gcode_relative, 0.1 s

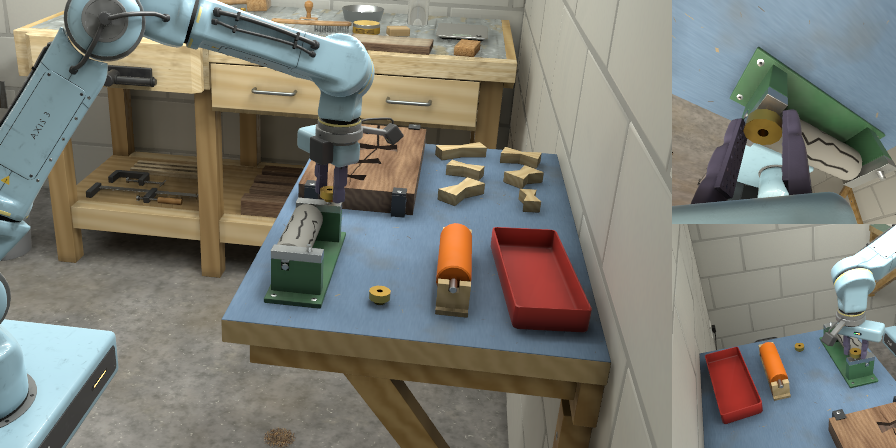R 526 281 92, -1 1 -100, 73 -68 -2, 32. Camera 683 -867 571, -12 90 -42, 99 15 3

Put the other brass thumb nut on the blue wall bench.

G91 G1 X0.0 Y0.0 Z0.0 A0.0 B0.0 C0.0 S0.3
